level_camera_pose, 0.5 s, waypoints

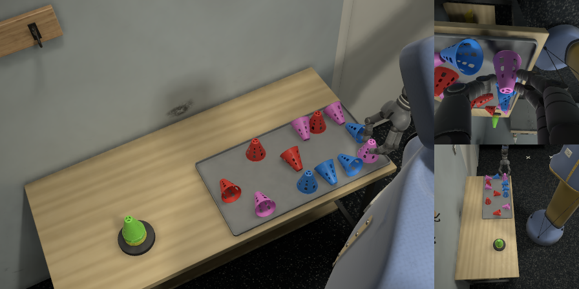R 421 1489 1075, -47 85 -23, 42 0 -91, 34, tips 0 -30 177, 15 28 178, -15 24 178. Base. Camera 1570, -6 80 59, 100 8 0
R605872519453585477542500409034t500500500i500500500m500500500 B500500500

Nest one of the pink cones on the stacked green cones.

R605855519452585478542500409018t500509498i500492498m500493498
